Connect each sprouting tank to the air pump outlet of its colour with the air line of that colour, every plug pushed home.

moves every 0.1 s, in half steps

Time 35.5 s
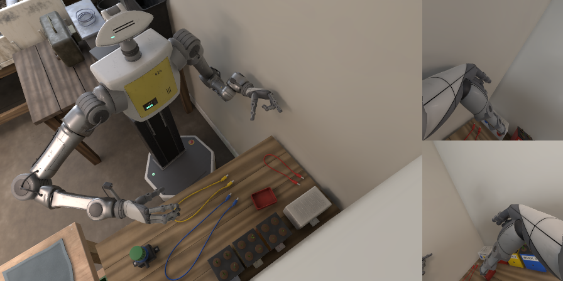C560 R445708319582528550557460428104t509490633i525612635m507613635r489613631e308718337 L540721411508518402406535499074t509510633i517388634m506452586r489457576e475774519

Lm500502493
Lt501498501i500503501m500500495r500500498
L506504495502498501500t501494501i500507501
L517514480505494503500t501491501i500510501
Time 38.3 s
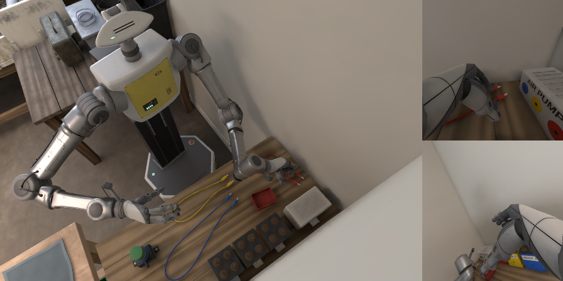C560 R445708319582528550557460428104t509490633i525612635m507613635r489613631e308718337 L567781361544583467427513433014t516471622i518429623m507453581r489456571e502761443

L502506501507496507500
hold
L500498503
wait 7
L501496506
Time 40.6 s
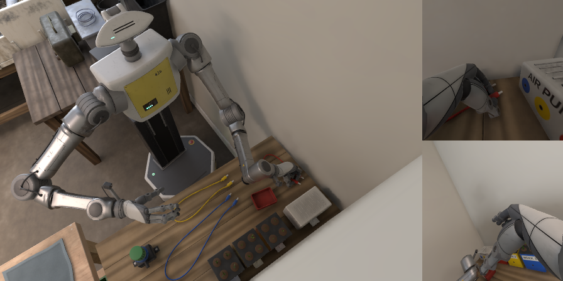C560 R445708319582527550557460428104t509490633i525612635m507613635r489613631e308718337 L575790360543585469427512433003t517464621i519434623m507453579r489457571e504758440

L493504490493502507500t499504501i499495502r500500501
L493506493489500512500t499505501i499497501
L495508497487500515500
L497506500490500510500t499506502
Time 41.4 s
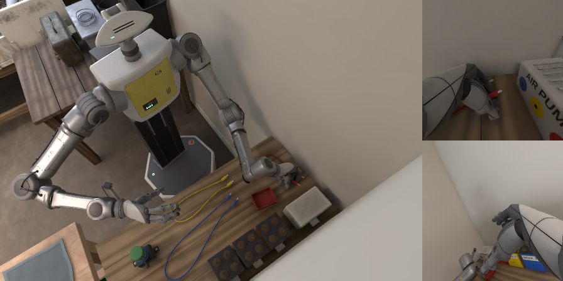C560 R445708319582527550557460428104t509490633i525612635m507613635r489613631e308718337 L574791358536585462426501432008t517467622i518431623m507453580r489457571e504759440

L499504502t500493498i501507497r500500497
L500500503t500494499i501506498m500500496r500500497
L500498503t499503502i499497502m500500502r500500502
Lt499505502
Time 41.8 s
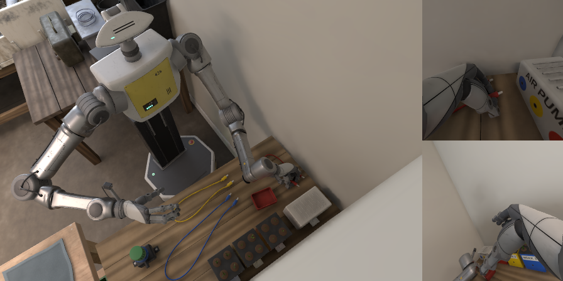C560 R445708319582528550557460428104t509490633i525612635m507613635r489613631e308718337 L574791357535586462426500432004t517464621i518434623m507453578r489457570e503759440

Lt499506502i499495502
Lt499505501
Lt499504501
L500500503t500499501i500502501
L499502502t501496500i501504500
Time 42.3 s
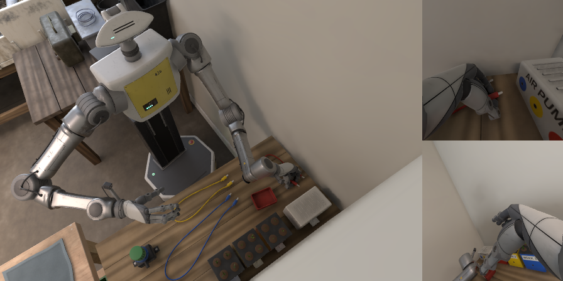C560 R445708319582527550557460428104t509490633i525612635m507613635r489613631e308718337 L574790358535585462426501432008t517467622i518432624m507453580r489457571e503759440

L499504502499500502500t501495500i501505500
Lt501495499i501505498r500500499
Lt501490497i502510496m500500497r500500497
Lt501486495i502514493
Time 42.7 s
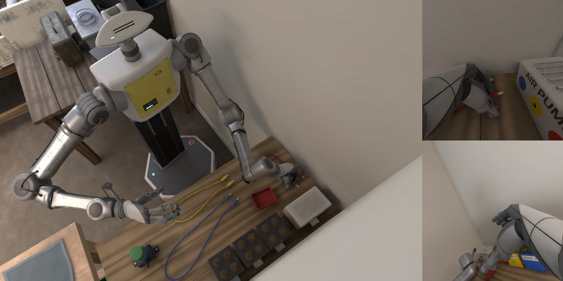C560 R445708319582527550557460428104t509490633i525612635m507613635r489613631e308718337 L574791357535586462426500432001t518462621i520437623m507453578r489456569e503759440

Lt501487496i502512495m500500496r500500497
L500500503t501489497i501510496m500500497r500500497
L500496503t501487496i502512495m500500497r500500497
L499484502t501486495i502513494m500500497r500500497
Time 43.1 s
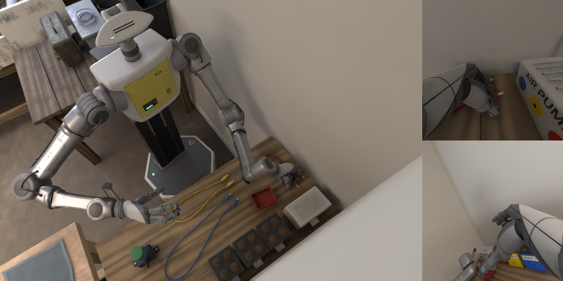C560 R445708319582527550557460428104t509490633i525612635m507613635r489613631e308718337 L574791357535586462426500432000t518461622i519437623m507453574r489456566e503759440

L491468499498502499500t501488496i502511495m500500497r500499497
L474452491491506491500t500493498i501507497m500500497r500499497
L451448480484514484500t500494498i501506497m500500497r500499497
L419456462481524482500t500493498i501507497m500500497e497520532
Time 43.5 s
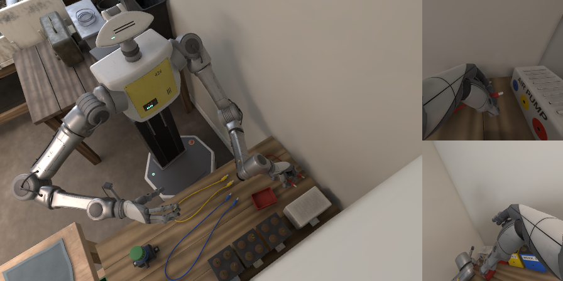C560 R445708319582527550557460428104t509490633i525612635m507613635r489613631e308718337 L567781353538580453422501438001t518462622i519437623m507453570r489455562e502761442

L397470449482530484500t501491497i502509496m500499498r500499498e496516527
L390486441489528492500t501489496i502510495m500499498e478510499
L387494434497522498500t501488495i502512494m500499499r500498499e460504469
L389502428503512502500t500490497i501509496m500499499e450494442
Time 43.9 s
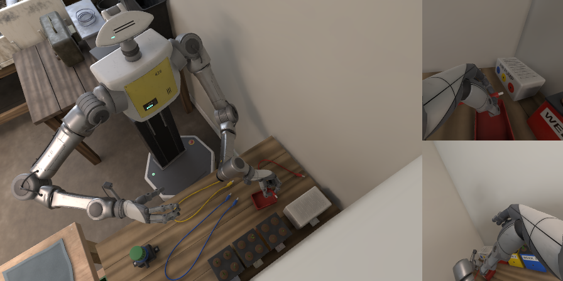C560 R445708319582528550557460428104t509490633i525612635m507613635r489613631e308718337 L543778340533575442412502452001t518461622i519437623m507452568r489454560e497764442

L398506425507504507500t500494498i501506498e447480423
L418512425515500513500t500494498e467454408
L441516434524498517500t500494498i501506497e493434407
L473516451524500515500t500493497i501508496e508434423
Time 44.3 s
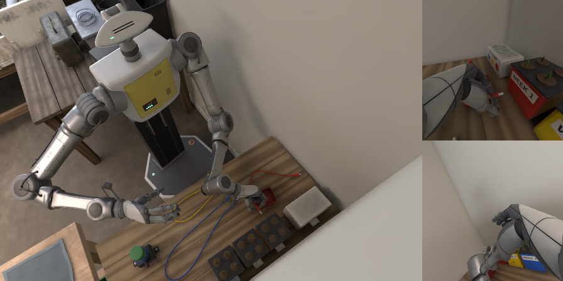C560 R445708318582527550557460428104t509490633i525612635m507613635r489613631e308718337 L528782325526584453412500452001t518461622i519437624m507451568r489453560e491755425

L495512469516502512500t500491497i501509495e512450449
L504506488t500489496i502510495e509472474
Lt500488496i502512494e503490490
L499496504500500500500t500491497i502509496
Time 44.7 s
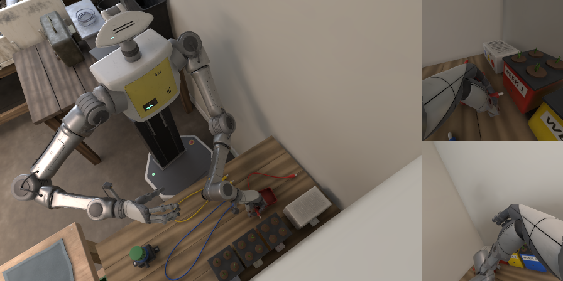C560 R445708319582528550557460428104t509490633i525612635m507613635r489613631e308718337 L528784322523587457412500452001t518461622i519437623m507451568r489453560e492749419

Lt500494498i501506497
Lt500494498
Lt500494498
Lt500494498
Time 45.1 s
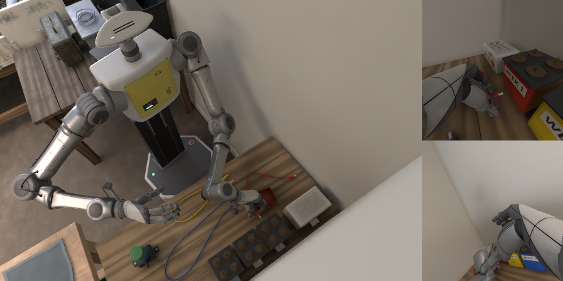C560 R445708319582527550557460428104t509490633i525612635m507613635r489613631e308718337 L527784322523587457412500452001t518461622i519437623m507451568r489453560e492749419

Lt500494498
L500498503t500494498
Lt500494498
Lt500494498
Lt499494498
Lt499494498
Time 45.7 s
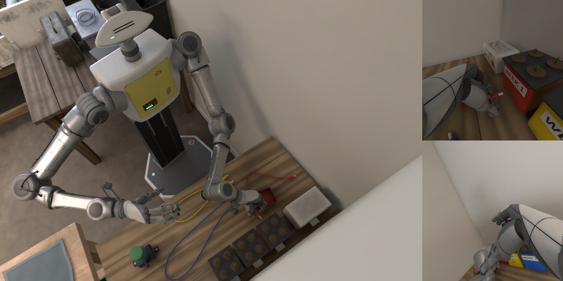C560 R445708319582527550557460428104t509490633i525612635m507613635r489613631e308718337 L528784322523587457412500452001t518462622i519437623m507451568r489453560e492749419

Lt499494498
L500498503t500492497i502508496
L502498497498498499500t500488495i502512494
L504498491497498498500t500487495i502513494e506486487
L505498489495498497500t500487496e511484488
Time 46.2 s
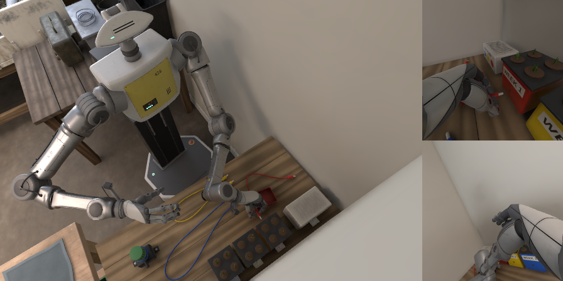C560 R445708319582528550557460428104t509490633i525612635m507613635r489613631e308718337 L528784321524587456412500452001t518461621i519437623m507451568r489453560e492748418

L507498490493498495500t500487496e508484489
L507498490494496498500t500487496e504484488
L504498491494498498500t500487495e505484486
L503498492t500488495e506484487
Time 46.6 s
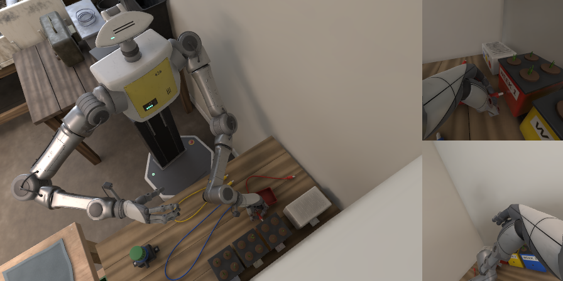C560 R445708319582528550557460428104t509490633i525612635m507613635r489613631e308718337 L529784318527584454413500450000t518461622i519437623m507451568r489453560e494745416

L505496493t500488495e506484487
L506498495t500488495e505484486
L506496495t500488495e505482486
L507496493t500488495e503480485
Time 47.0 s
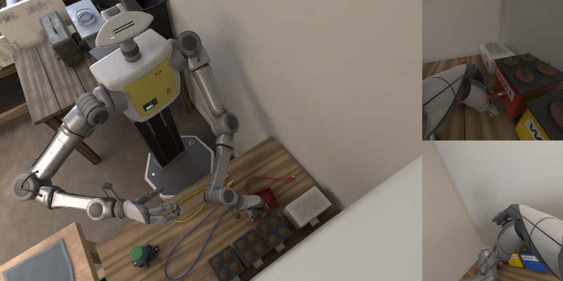C560 R445708319582527550557460428104t509490633i525612635m507613635r489613631e308718337 L531784316527584453413500450000t518461621i519437623m507451568r489453560e496742415

L507498490t500486495i503514492e503478482
L509498487t500483494i503517491e501478478
L510498485t500481492i504520488e498478479
L512498484t501478491i505522487e497476476
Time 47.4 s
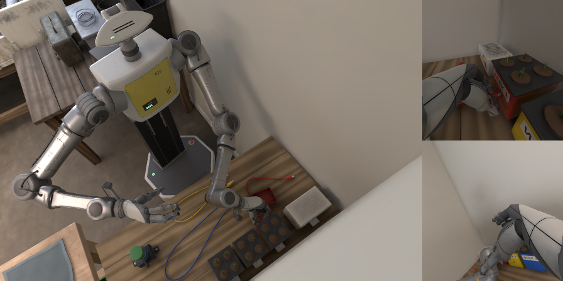C560 R445708319582527550557460428104t509490633i525612635m507613635r489613631e308718337 L532784314528584453414500450000t518460621i519437623m507451568r489453560e497739412

L513498482500500500500t501475489i505524485e496474478
Lt503472487i506526483e496482482
Lt503472487
Lt503473487
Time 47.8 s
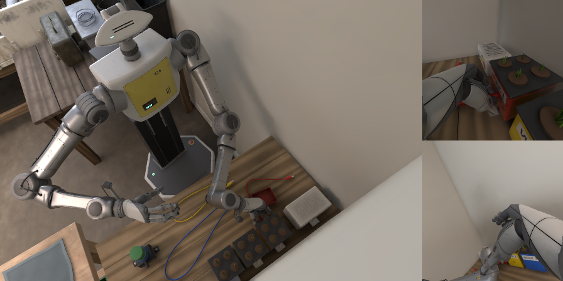C560 R445708319582528550557460428104t509490633i525612635m507613635r489613631e308718337 L532784313528584454414500449000t518460621i519438622m507451568r489453560e497737411

Lt503473487
Lt503475488i505524485
L504498498t502478491i504521488
L500498503500500500500t501485495i503514493
Lt500496498i500505498
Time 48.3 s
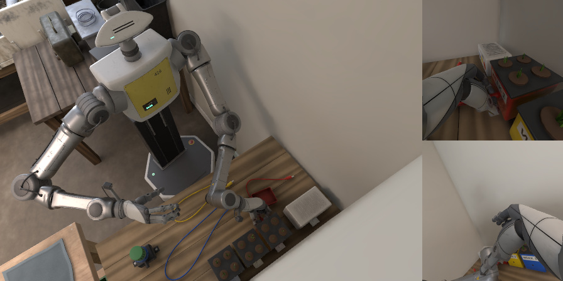C560 R445708318582527550557461428104t509490633i525612635m507613635r489613631e308718337 L532784313528584454414500449000t518461621i520438623m507451568r489453560e498738411

Lt500501500i499500500
Li499500500
L500498500t500501500i500499500
hold
Lt500502500i500498500
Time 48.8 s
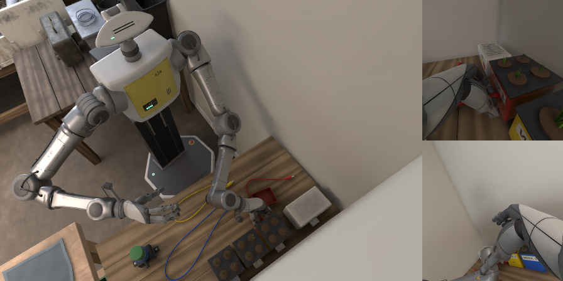C560 R445708319582527550557460428104t509490633i525612635m507613635r489613631e308718337 L533784313528584454414500449003t518463621i519435623m507451568r489453560e498738411

hold
L497494508t500502500i500498499
L486476527497500498500t499505501i499495500m500501504r500501503
L471456551491502496500m500501506r500503506
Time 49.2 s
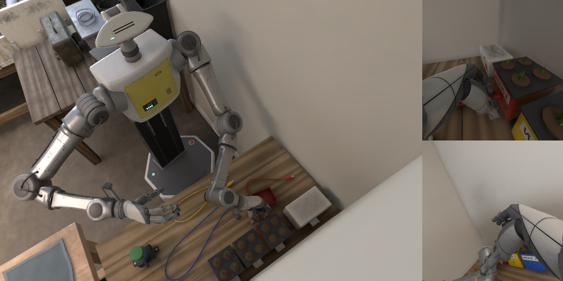C560 R445708318582527550557461428104t509490633i525612635m507613635r489613631e308718337 L530781316529583452414501450009t517467621i518432622m507452570r489454562e499739413

L458440576476502485500t499504501i499496501m500500506r500503507e545552578
L448432593463504479500m500500507r500502507e543558595
L443432602465504480500m500500506e534552590
L441432600473506486500t500501500m500501505r500500503e509552577
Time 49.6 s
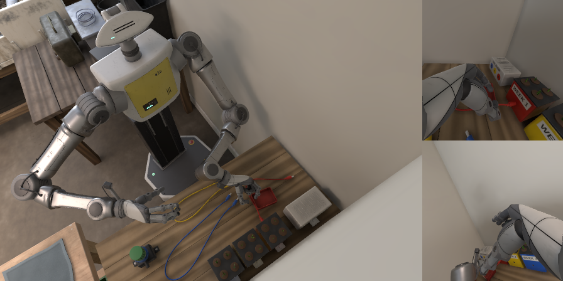C560 R445708319582528550557460428104t509490633i525612635m507613635r489613631e308718337 L521768332535568436412500452012t516469622i518429623m507452577r489457569e508750432

L442436599486506492500m500500502e481558565
L441436600492504497500m500500501r500500501e451566558
L441440603497504498500m500500501e434564551
L440442605497504498500e411568550
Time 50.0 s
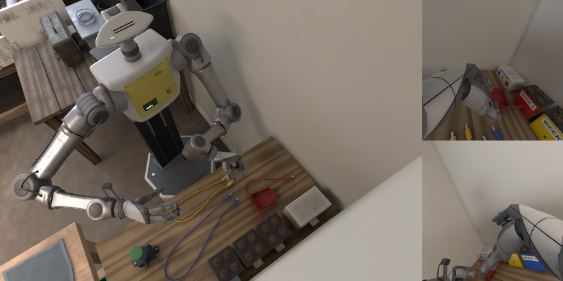C560 R445708319582527550557460428104t509490633i525612635m507613635r489613631e308718337 L507753355534562429410500457013t516470622i518429623m507453580r489457571e501763445

L442446606497504498500e389568549
L443454604498504499500e386558547
L449464596497502498500e410542547
L455476584493502495500e426532548
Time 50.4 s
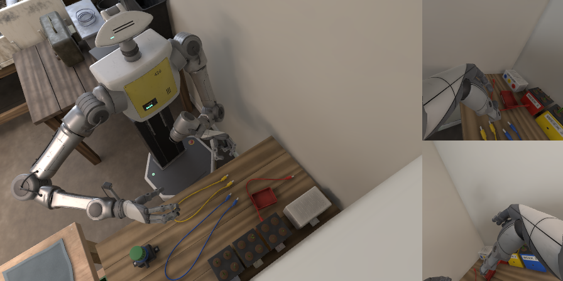C560 R445708319582527550557460428104t509490633i525612635m507613635r489613631e308718337 L496744375532560427408499460013t516470622i518429623m507453580r489457571e480775456

L466488562493502495500e433526546
L478494541495500497500e443518535
L489496522e467508518
hold
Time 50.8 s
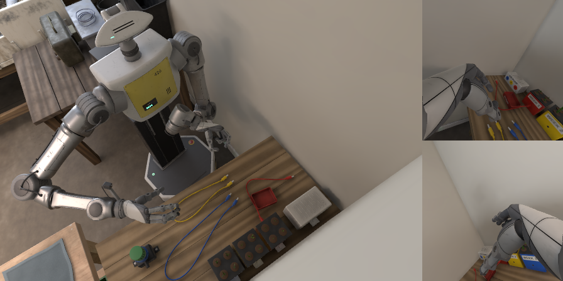C560 R445708319582527550557460428104t509490633i525612635m507613635r489613631e308718337 L492743382532557425408500460013t516470622i518429623m507453580r489457571e469779463

hold
hold
R499496504
R499488504e500490500 L498490503e498490499
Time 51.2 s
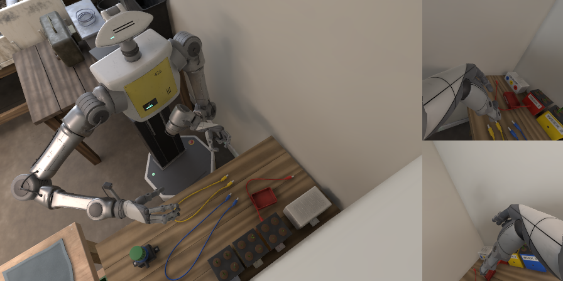C560 R445708319582527550557460428104t509490633i525612635m507613635r489613631e308718337 L492743382533558425408500460013t516470622i518429623m507453580r489457571e469779463

R499474504e501476498 L498474503e498474499
R500458503e501462498 L500458503e500460497
R500446503e500452497 L500448503e500454493
R499442504e501446496 L500442503e498452489
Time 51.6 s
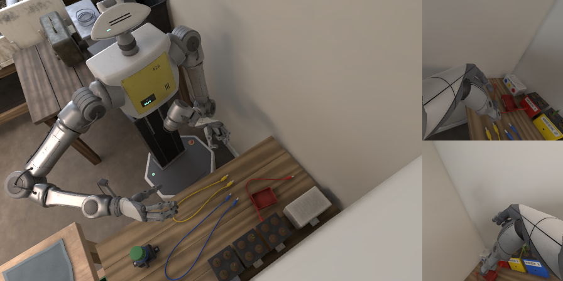C560 R445699319582527550557460428104t509490633i525612635m507613635r489613631e308710337 L491733382533557425408500460013t516470622i518429623m507453580r489457571e469772463

R499446504e500450497 L500448503e499454492
R500454503e501456498 L500456503e500456500
R500456503e501458498 L499458504e502456501
R500456503e500458500 L499456504e500456500
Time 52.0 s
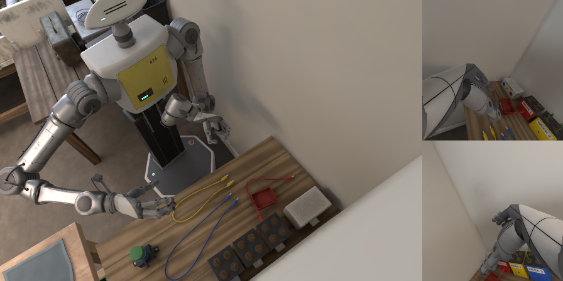C560 R445689319582527550557460428104t509490633i525612635m507613635r489613631e308700336 L491724382533557425408500460013t516470622i518429623m507453580r489457571e469763462

R499458504e500460500 L500456503e500456500
R499466504e500466503 L500466503e501458508
R499478504e503478502 L500480503e502472511
hold
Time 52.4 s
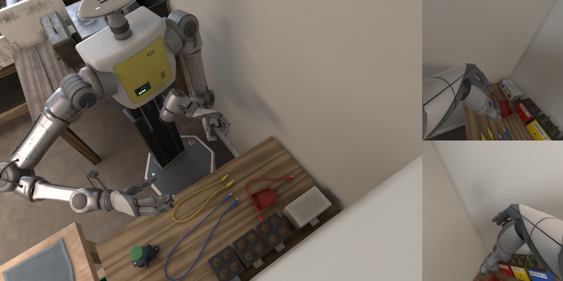C560 R445684319582528550557460428104t509490633i525612635m507613635r489613631e308693337 L491718382533557425408500460013t516470622i518429623m507453580r489457571e469754464

hold
L500498503
hold
hold
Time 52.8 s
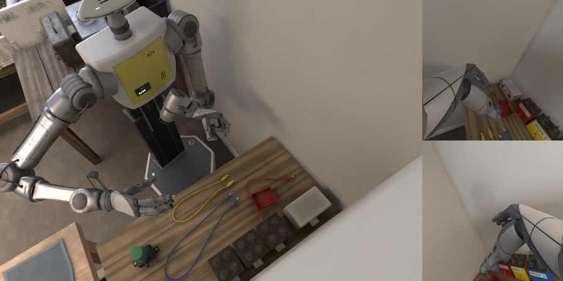C560 R445684319582527550557460428104t509490633i525612635m507613635r489613631e308693337 L492718382533558425408500460013t516470622i518429623m507453580r489457571e469754464

B501500504
B503501515
B506503531
R506500502 B509505546
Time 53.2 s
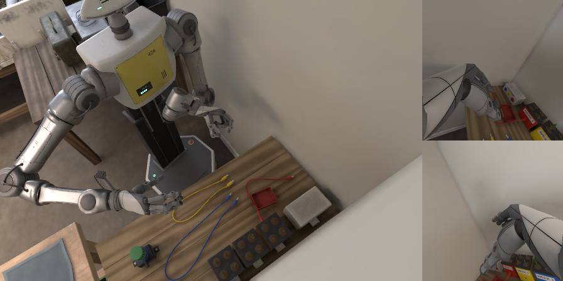C560 R451683320580527554560460431104t509490633i525612635m507613635r489613631e314693332 L495718385536557426410500456013t516470622i518429623m507453580r489457571e470754466

B511506557
B513507566
B514508572
B514508574
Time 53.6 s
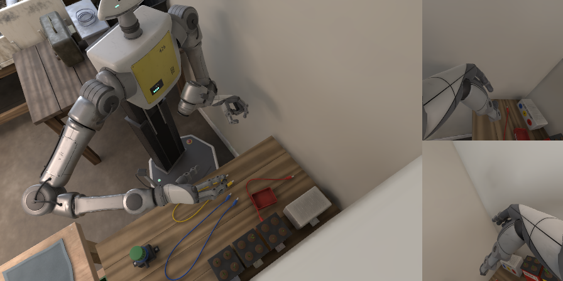C560 R487684332567527569574461445104t509490633i525612635m507613635r489613631e345693317 L516718405551558436421500438013t516470622i518429623m507453580r489457571e473754477

B513507572
B512506567
B511506557
B509505545
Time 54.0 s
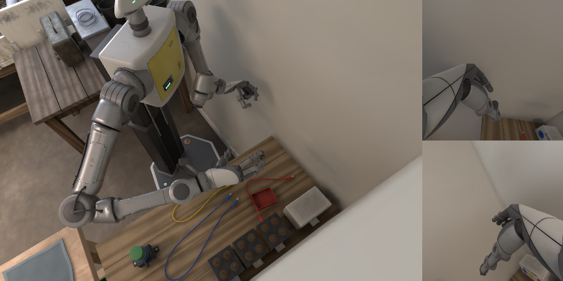C560 R514684348553528580583460460104t509490633i525612635m507613635r489613631e378693307 L528718425561558446434500425013t516470622i518429623m507453580r489457571e473754488

B507503532
B503501516
hold
hold
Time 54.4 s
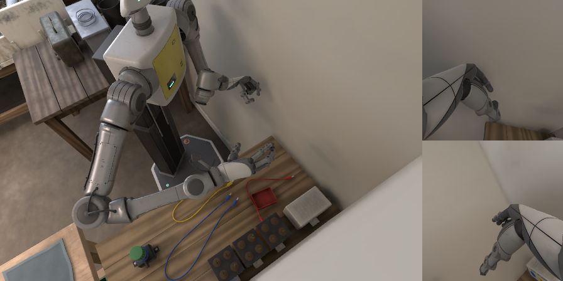C560 R519684353549527583584460463104t509490633i525612635m507613635r489613631e389693305 L531718430564557449437500422013t516470622i518429623m507453580r489457571e473754492

hold
hold
hold
hold
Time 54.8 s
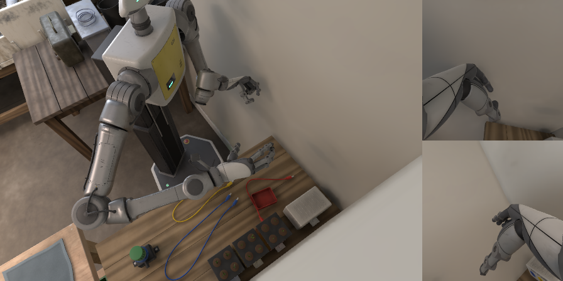C560 R519684353549528583584461463104t509490633i525612635m507613635r489613631e389693305 L531718430564558449437500422013t516470622i518429623m507453580r489457571e473754492

hold
hold
hold
Ri498500500m499490500r500496501
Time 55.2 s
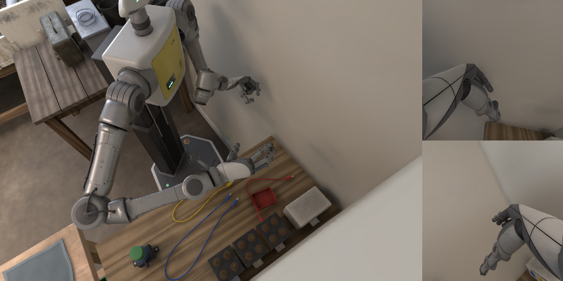C560 R519684353549527583584460463104t509490633i525612635m507612635r489613631e389693305 L531718430564557449437500422013t516470622i518429623m507453580r489457571e473754492

Ri495500500m498463491r499475498
Ri493500500m499441467r499439478
Ri494500499m501449450r500437450
Rm501473460r502460445
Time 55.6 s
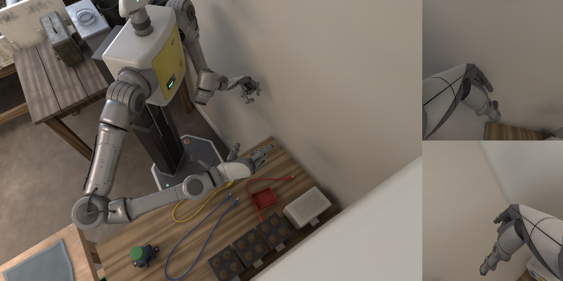C560 R519684353549527583584460463074t509490633i518610635m506550595r488546597e389693305 L531718430564557449437500422013t516470622i518429623m507453580r489457571e473754492

Rr502489462
Rm501498492r501500486
Rm501499495r500501496
R503504505498502501500t500504501i499501500
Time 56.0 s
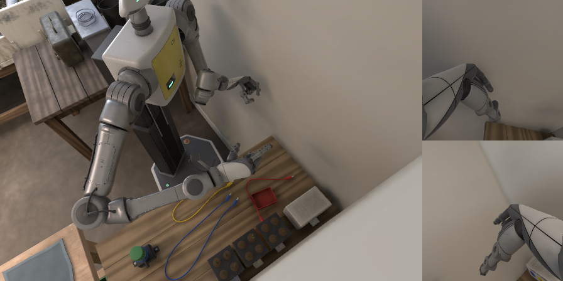C560 R519684353549528582584461463071t509490633i517608636m507547581r489544572e389693305 L531718430564557449437500422013t516470622i518429623m507453580r489457571e473754492

R515518508494512505500t501508501i499497500m500500498r500500499
R526538511489520510500t502510501i500493500
R531562513485528514500t502511500i500490500
R534578514483534515500t502509500i500490499
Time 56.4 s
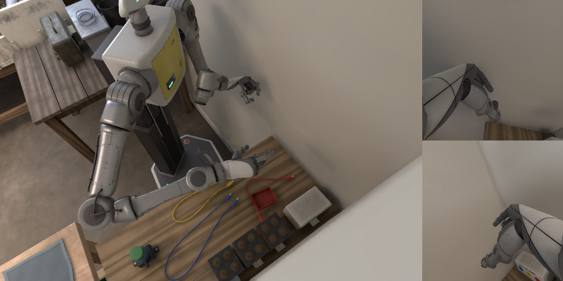C560 R525694354559538571580463453054t511503634i516599636m507547580r489543571e392696305 L531718430564558449437500422013t516470622i518429623m507453580r489457571e473754492

R534586514482534518500t502509497i500490496
R533588512482532518500t502509493i500490492e543540510
R531588513484530517500t503510491i500490490e549544513
R531588513488530517500t502510491i500491492
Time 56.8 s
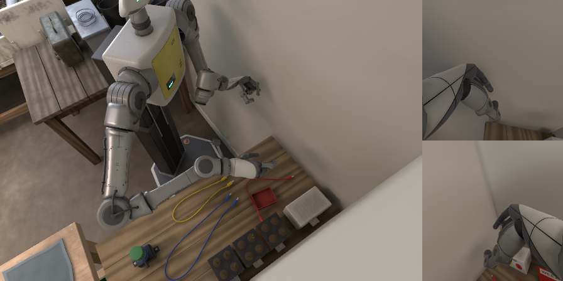C560 R532712355567551554573466441037t513513628i516586628m507547580r489543571e401706308 L531718430564558449437500422013t516470622i518429623m507453580r489457571e473754492

R531590513496526513500t502510494i500491495
R533592512501522511500t502509497i501490498e537582551
R533592512504522507500i501494500e532580558
R533590512506522508500t501504500i501495500
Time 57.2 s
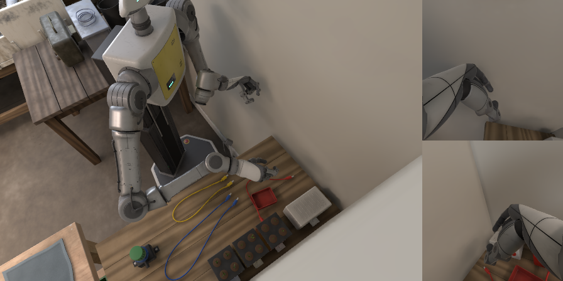C560 R540732356571557541564472429020t515524622i517575623m507547580r489543571e409723318 L531718430564558449437500422013t516470622i518429623m507453580r489457571e473754492

R534590514508520507500t500503500i500497500
R536590513508520507500t501504500e533568569
R538590512511522508500t500500499i501495499e536558567
R539588514510522511500t500499500i500499500e541548564
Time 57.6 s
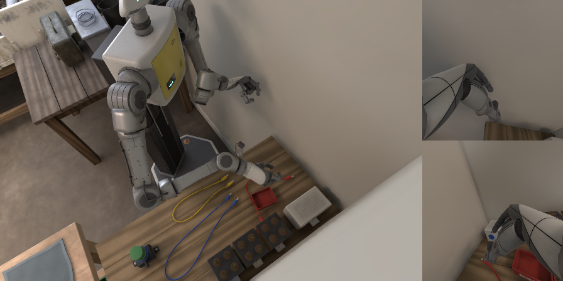C560 R549754359574558534552482417015t516527622i518570623m507547580r489543571e415737333 L531718430564558449437500422013t516470622i518429623m507453580r489457571e473754492

R537588515505522520500t500501500i500499500e556536557
R537584515500522531500t501508499i501495498m500500498r500500498e572524544
R536572513497522538500t500501500i500501500m500500499r500500499e586514537
R534564514494520541500t500501500m500500501r500500501e591506534
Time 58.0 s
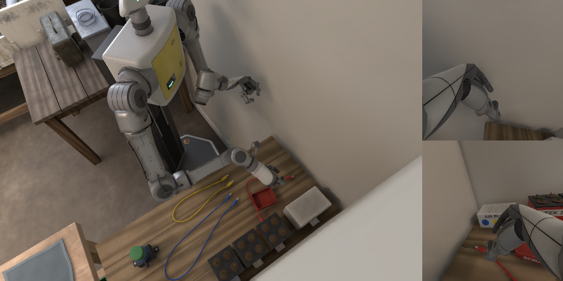C560 R557772361564573523541492409011t516531622i518569623m507547579r489543570e429743343 L531718430564558449437500422013t516470622i518429623m507453580r489457571e473754492

R530554511491518545500r500500501e596498534
R526544511491516545500e594492535
R521532510493512539500
R513522509494510532500
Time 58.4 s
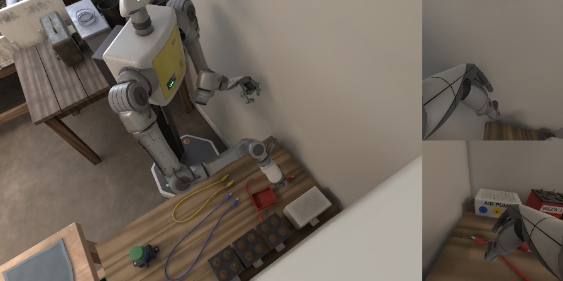C560 R561782362542590513533499406013t516530622i518572623m507547580r489543571e446742350 L531718430564558449437500422013t516470622i518429623m507453580r489457571e473754492

R507514505495506525500
R504506503497504515500
R501502502497502508500
hold
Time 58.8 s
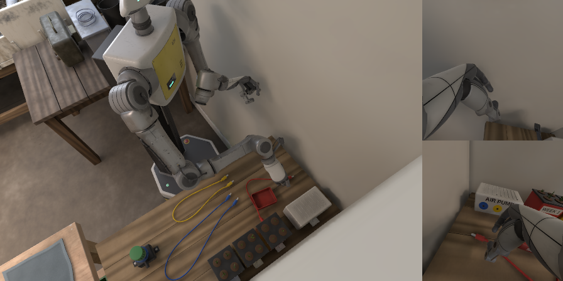C560 R562784362533594510531500405013t516530622i518572623m507547580r489543571e453741353 L531718430564557449437500422013t516470622i518429623m507453580r489457571e473754492

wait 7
R497496504
hold
hold
hold
